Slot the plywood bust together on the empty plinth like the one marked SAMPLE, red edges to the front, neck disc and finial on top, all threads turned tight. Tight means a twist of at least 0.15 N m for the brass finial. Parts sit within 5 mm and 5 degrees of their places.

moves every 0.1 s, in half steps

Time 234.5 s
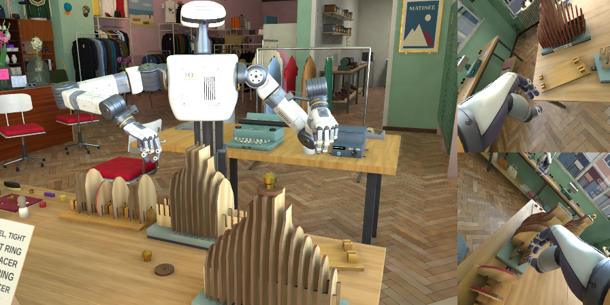C515 R427603594509600497594490468011t514534624i523560625m506560625r490540567l478539560e338553653 L574593581500600500490500600023t515472624i523434626m506434625r490460566l479461559e586599665

R454516542506500521500
R468524529503500515500
R485526517503500507500
R493522507
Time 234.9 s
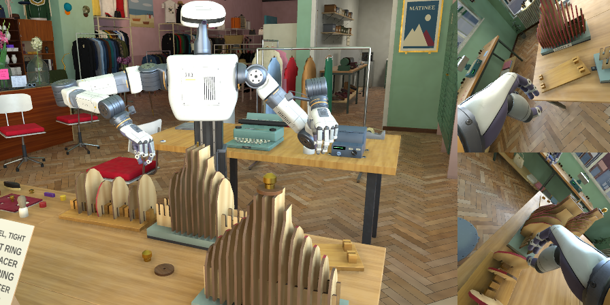C515 R421607600500600500595499467011t514534624i523560625m506560625r490540567l478539560e336551659 L574593581500600500490500600023t515472624i523434626m506434625r490460566l479461559e586599665

R498514502
hold
R500502500500500502500
hold
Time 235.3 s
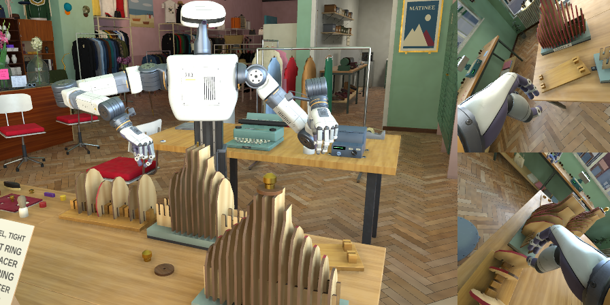C515 R421608600500600500595500467011t514534624i523560625m506560625r490540567l478539560e336552659 L574593581500600500490500600023t515472624i523434626m506434625r490460566l479461559e586599665

hold
hold
R500518500t501497500i500503500m500504500
R498536500500498498500
R496546501
